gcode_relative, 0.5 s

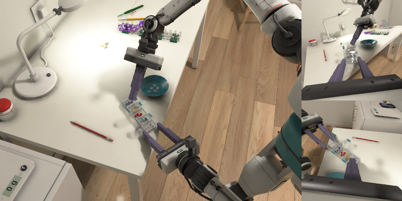R 379 -523 778, 53 42 -73, 63 -78 1, 0. L 373 -371 757, 14 -95 -30, -99 -14 -1, 48. Camera 609 98 1578, -27 -56 -78, -90 44 0

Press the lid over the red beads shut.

T1 G91 G1 X35.1 Y54.8 Z60.1 A0.0 B0.0 C0.0 S0.4
T2 G91 G1 X0.0 Y0.0 Z0.0 A0.0 B0.0 C0.0 S40.2
